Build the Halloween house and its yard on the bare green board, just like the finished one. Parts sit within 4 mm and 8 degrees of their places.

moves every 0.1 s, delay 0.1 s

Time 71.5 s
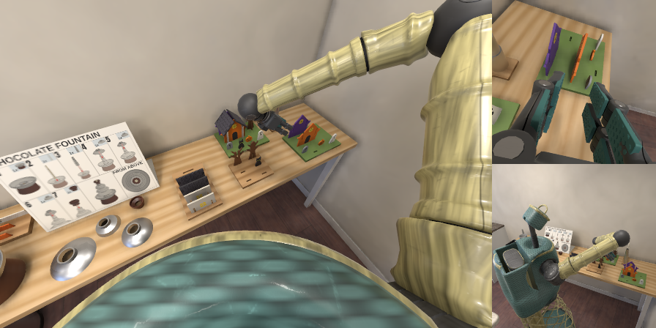C551 R538624402565567536549500413036e599520348 E499551

R449503485500500499500
R448504485500500499500
R448504484501500499500
R449505484501500499500e446499508
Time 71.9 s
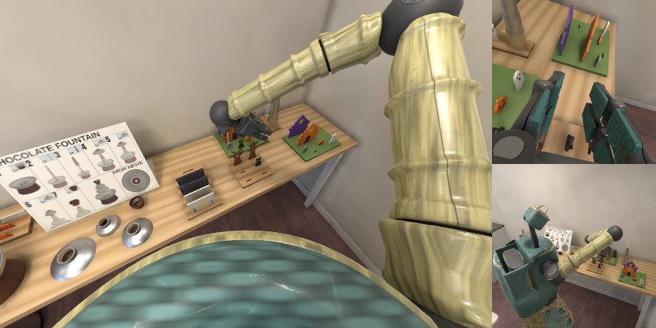C551 R515626395566565537549500413036e579521355 E499551

R452507485e443494503
R455509486500500499500e449501503
R466512489e464509504
R481515495
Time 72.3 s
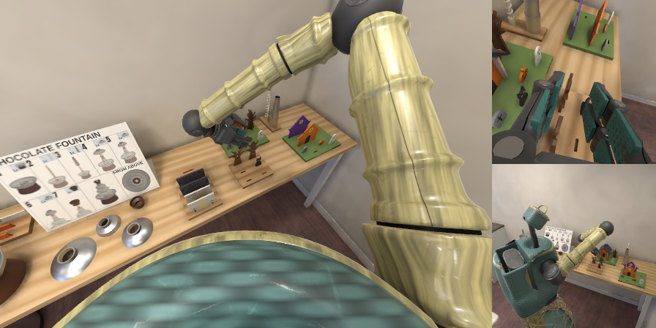C551 R495629389568564537549499413036e556521358 E499551

R493512498
hold
R500501500
R500500500
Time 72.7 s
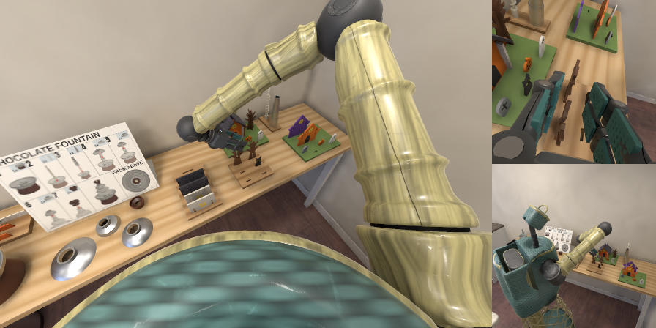C551 R492633388567564537549499413036e549525359 E499551

hold
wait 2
R501500500
hold
hold
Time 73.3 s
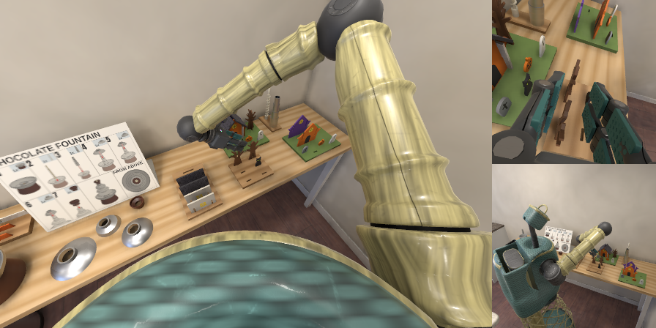C551 R492633388567564537549500413036e550525359 E499551

hold
R500507500
R500515500
R499520500
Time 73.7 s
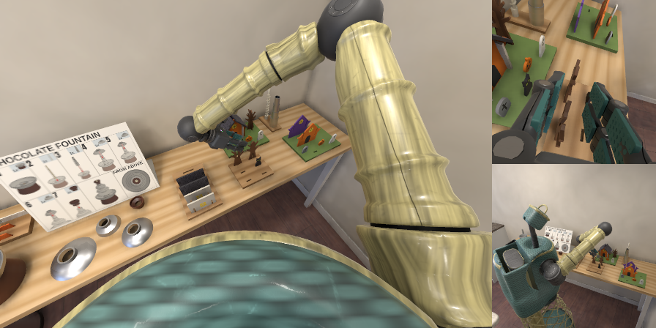C551 R492634388567564537549500413036e550526359 E499551

R499521500
R500518500
R500512499
R500506500
